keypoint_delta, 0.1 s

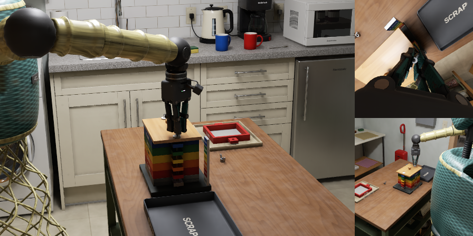R -10 550 1561, -1 100 0, -68 -1 -73, 11. Base. Camera 771, 0 32 95, 100 2 0

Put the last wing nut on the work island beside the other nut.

R500500499493500493508501509 B500500500
